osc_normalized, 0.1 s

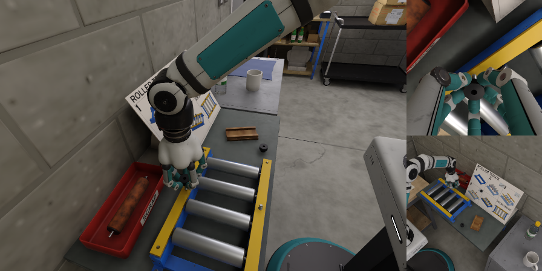R 607 123 100, 0 0 -100, -100 3 0, 24, tips 0 -20 146, 19 -6 146, 12 16 146, -12 16 146, -19 -6 146. Base. Camera 425 426 527, 29 -72 -63, -94 -34 -5

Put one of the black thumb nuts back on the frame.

[0.002, -0.001, -0.013, 0.000, 0.000, 0.000, 0.89, 0.000, 0.000, 0.000, 0.000, 0.000, 0.000, 0.000, 0.000, 0.000, 0.000, 0.000, 0.000, 0.000, 0.000, 0.000, 0.000, 0.000, 0.000]
